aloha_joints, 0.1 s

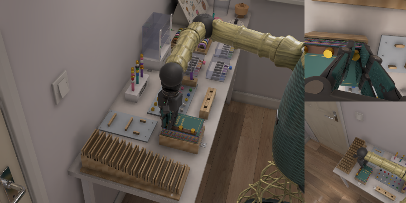R joints 87 30 96 118 -91 -95 15, 596 23 121, 0 0 -100, 95 -30 0, 13. Torso joints 564. Base. Camera 425 1062 1091, 17 -75 -64, -97 -23 1
[1.511, 0.530, 1.681, 2.057, -1.581, -1.665, 0.258, 0.12, 0.564, 0.000, 0.000, 0.000]

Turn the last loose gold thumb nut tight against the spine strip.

[1.509, 0.530, 1.684, 2.056, -1.582, -1.668, 0.710, 0.00, 0.562, 0.000, 0.000, 0.000]
